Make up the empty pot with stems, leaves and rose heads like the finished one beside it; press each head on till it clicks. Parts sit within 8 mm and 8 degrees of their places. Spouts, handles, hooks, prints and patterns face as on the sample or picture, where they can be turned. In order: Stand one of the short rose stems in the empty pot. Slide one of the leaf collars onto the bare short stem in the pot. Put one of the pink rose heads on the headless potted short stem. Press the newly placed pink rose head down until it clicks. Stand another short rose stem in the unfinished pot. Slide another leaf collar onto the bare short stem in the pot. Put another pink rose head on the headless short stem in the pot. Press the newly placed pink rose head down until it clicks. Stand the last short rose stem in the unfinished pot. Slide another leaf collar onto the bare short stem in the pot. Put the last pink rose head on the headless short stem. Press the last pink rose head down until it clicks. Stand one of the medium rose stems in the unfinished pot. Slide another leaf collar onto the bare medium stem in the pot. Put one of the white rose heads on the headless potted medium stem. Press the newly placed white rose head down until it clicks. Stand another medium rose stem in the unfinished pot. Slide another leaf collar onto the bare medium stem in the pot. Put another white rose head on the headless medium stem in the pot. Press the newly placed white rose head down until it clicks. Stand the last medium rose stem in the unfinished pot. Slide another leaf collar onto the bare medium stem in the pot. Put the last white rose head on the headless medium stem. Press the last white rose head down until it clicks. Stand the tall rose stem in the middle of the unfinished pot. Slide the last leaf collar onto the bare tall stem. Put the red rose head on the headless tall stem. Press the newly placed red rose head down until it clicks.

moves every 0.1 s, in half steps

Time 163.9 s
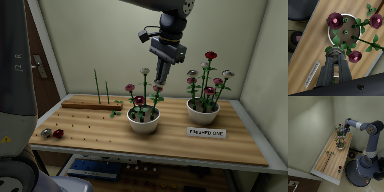C529 R511556377484598513440480578012e460471315

R496514500
R496514502
hold
hold
R499494498
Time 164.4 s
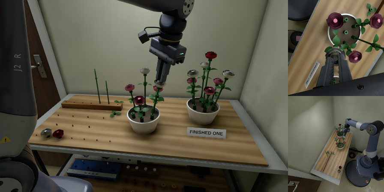C529 R511556377484598514440480577012e460471315

R502478495499502503500
R509468491501512506500
R512472488503522512516
R513486485505530515500
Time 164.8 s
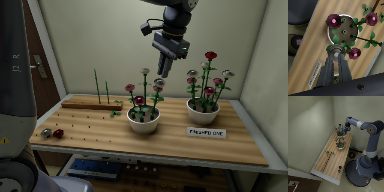C529 R512551376481597516448476582012e461471313

R513500485505532515500
R511510486504532518500
R510512489502530519500
R508514490502530519500
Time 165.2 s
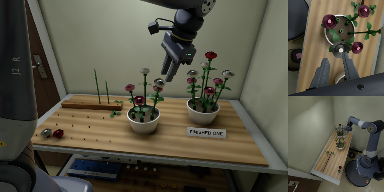C529 R515553373473593524473469591028e464472312

R508516490503530521500
R508516490503530521500
R509516491501528522500
R507516492501528522500
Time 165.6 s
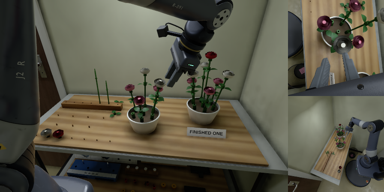C529 R517556371465588532499465594028e469473311

R506518493500528524500
R505518491500526524500
R506518493500526524500
R506518493498526525500
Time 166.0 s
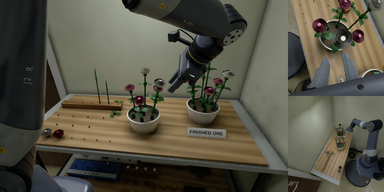C529 R518560369457581540524467591028e475476311

R504518494496526526500
R502520495496524526500
R501520497496524526500
R502520499494524527500
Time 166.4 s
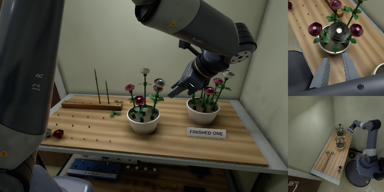C529 R519565368450573547547477585028e481479311

R498520501494522527500
R495520502494522527500
R493520503494522527500
R490520507494518527500
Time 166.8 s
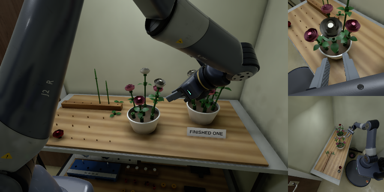C529 R519569369445565553562490577028e486483311

R488518512495514522500
R484516514496510515500
R484514514
R488510508
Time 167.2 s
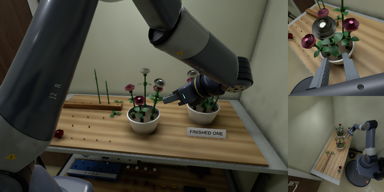C529 R516573371442559556570502571028e488485313

R496502502500502500500
hold
hold
R492508506
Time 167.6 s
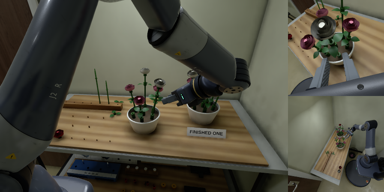C529 R515574372442559556571502571028e488485313

R483518510
R481518511
R487510510500498500491
R494504507502490499500
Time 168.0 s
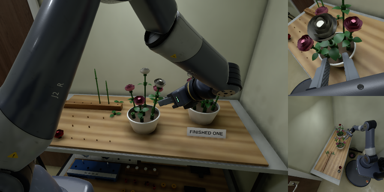C529 R512577374442559556570502571026e488486315

R500500504503482497500
R503500503503478497500
R503500503503478497500
R501500502504486498500
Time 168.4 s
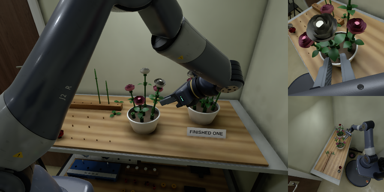C529 R513577375435559548559499581019e491489318

hold
hold
R499498498500500500509
hold
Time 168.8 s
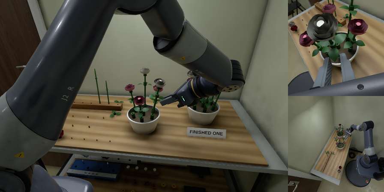C529 R513577375434559547557498582024e491490318

hold
hold
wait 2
R511488491
R526474480499500498500
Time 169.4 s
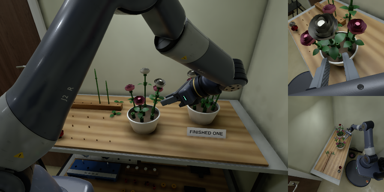C529 R515575374434559547557499582028e492489318

R543454468500498496500
R555440460502494490494
R554430463502490484500
R541428473502490479500
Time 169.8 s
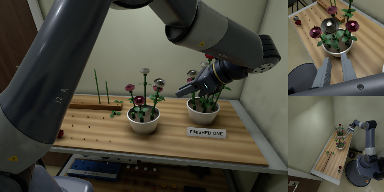C529 R525564367437563545554494584022e491488313

R509434496502488479500
R480444518502488479500
R451460542501486478500
R429472558501484473500
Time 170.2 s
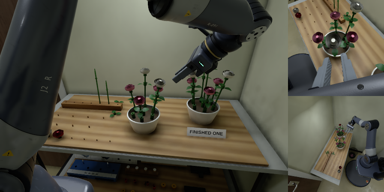C529 R523552370444572540544485589022e482481313

R419484565501482473500
R419492563499482474500
R419498563497482473500
R419498563497480473500
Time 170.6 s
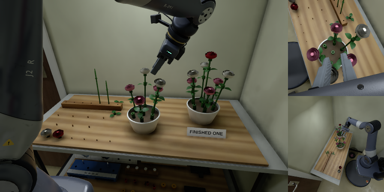C529 R503550386456584531525478594022e468474316

R419496563497480473500
R421496564497480473500
R421496564496478476500
R422496561494478476500
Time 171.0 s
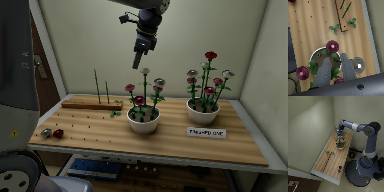C529 R486550400469593521505479598022e457472320

R422496561494478476500
R420496562494478476500
R421500564492478477500
R423506563491478480500
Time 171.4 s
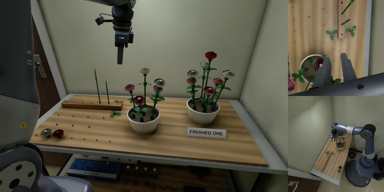C529 R469549414483598512485486598022e450473328

R424516560492476482500
R424528560492476482500
R432544554492478482500
R442560546491480484500
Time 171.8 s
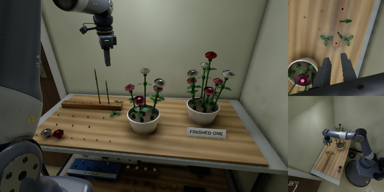C529 R453557427496600503467496594022e443480341

R459570531493486490500
R477572517498492495500
R490558507499496498500
R498536501
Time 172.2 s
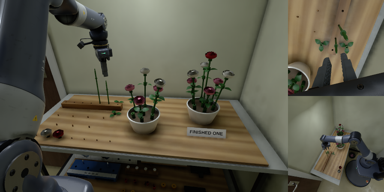C529 R448571431500600500461500592022e440486350

R502516499
hold
R501498497
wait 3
R501498497
R503498497
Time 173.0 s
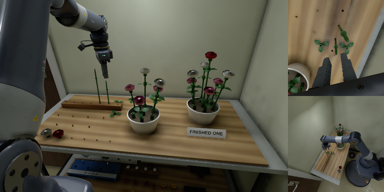C529 R448573431500600500461500592022e440486350

hold
hold
hold
R497516497
R493536499
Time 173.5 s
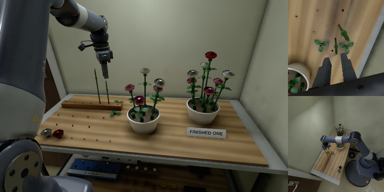C529 R449573431500600500461500592022e440486351

R496546500
R499544498
R501534497
R499520498
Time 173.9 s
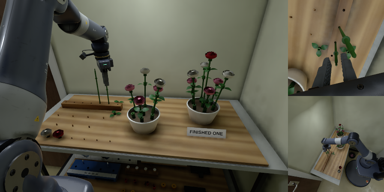C529 R448583431500600500461500592022e440489353

R500508500
hold
R501498497
R501498497502500499478
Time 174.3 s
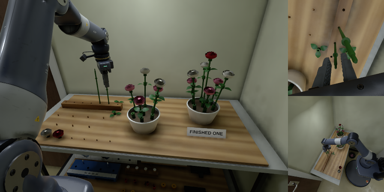C529 R448585431500600500461500592022e440489354

hold
hold
hold
hold
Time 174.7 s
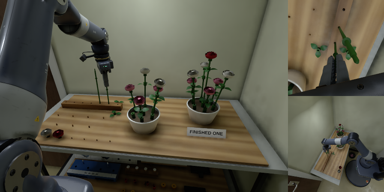C529 R448585431500600500461500592005e440489354

hold
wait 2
R501480497
R501458497
R501434497
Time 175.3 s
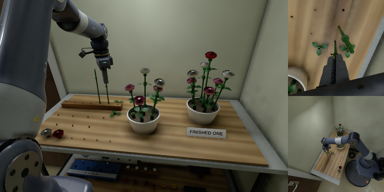C529 R448579431500600500461500592005e440488352

R502422495500498500500
R511422480502490499500
R521432460501482497500
R532444444502474495500
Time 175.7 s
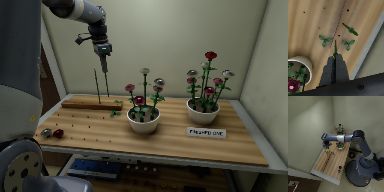C529 R451563426501600502453499588005e440482345

R537454435503468492500
R541462429502466490500
R542466428500466491500
R542470428500466491500
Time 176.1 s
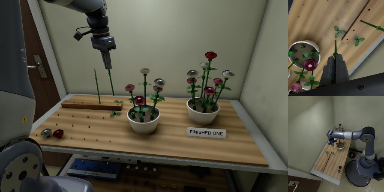C529 R458556413506600504434501575005e441473330

R542472428500466491500
R543474426500466489500
R545478425500468489500
R544486428500468489500
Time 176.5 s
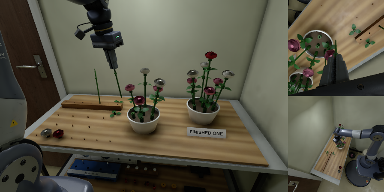C529 R469550395513599507416507554005e440467314

R543494430498468490500
R540510443499474492500
R536524458499482494500
R522528477498490496500
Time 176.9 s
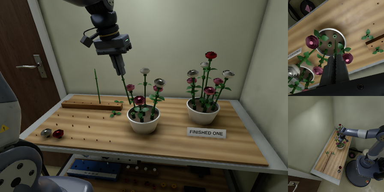C529 R477553384517598509408512538005e439465304

R509524491
R504514498
hold
R500500500
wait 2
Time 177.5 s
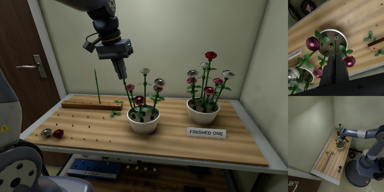C529 R477556384517598509408513538005e440465305

hold
hold
R501500502
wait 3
R499514498
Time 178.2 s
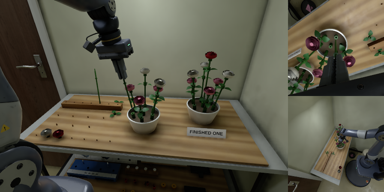C529 R478556384517598509408513538005e440465305

R497530499
R500534500
R503528501
R504520500
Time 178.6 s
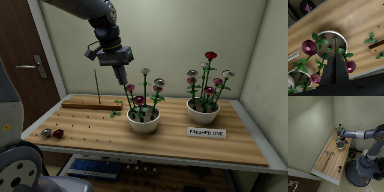C529 R477562384517598509408512538005e441466308

R504512500
R502506499
hold
hold
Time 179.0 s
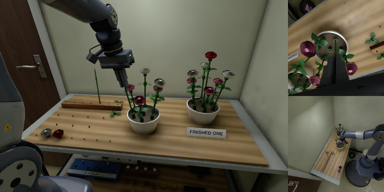C529 R478564384517598509408512538005e441466309

hold
R503512501
R504526500
R504526500
R504516500502500499500
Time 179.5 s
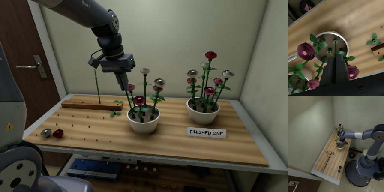C529 R478568384517598508408512538005e442466311

R502508499
R500504500501500502517
hold
R502502499500500500500
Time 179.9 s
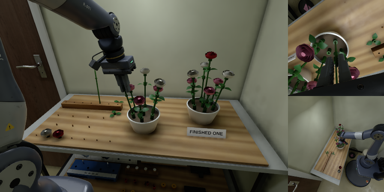C529 R479569385516598509408512538016e442467312

hold
hold
hold
R497478497
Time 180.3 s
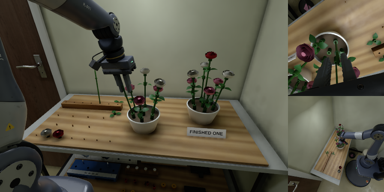C529 R479569384517598509408512538022e442467311

R492456497
R488442499
R484444503500498500500
R477470521498492501500
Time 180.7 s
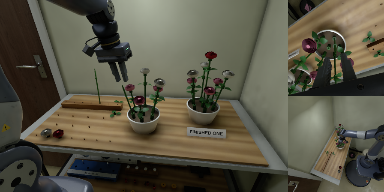C529 R476557385517598509408512537022e440465306

R467502543495486502503
R461536564494478505500
R458558573492470506500
R460572573492466506500
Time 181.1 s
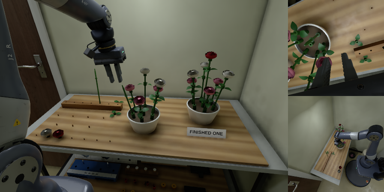C529 R467566399512599506402511518025e441469319

R463578569493466508500
R464584562493466510500
R469588553494466507500
R474596545494466507500
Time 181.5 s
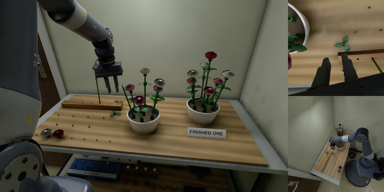C529 R460586412505600502400506492025e443478338

R480598533495468509500
R487594521497474508500
R492586512498480505500
R496564506499488503500
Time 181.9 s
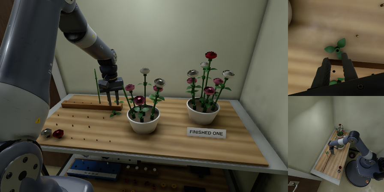C529 R457604416501600500403500476025e445489353

R498538501501494502500
R501516497
hold
hold
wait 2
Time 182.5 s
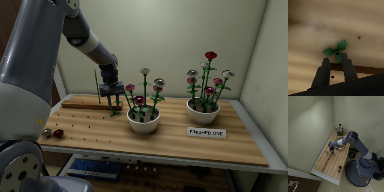C529 R457609416500600500404500473025e446492355

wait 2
R499496498
hold
R501498497
hold
R501500497
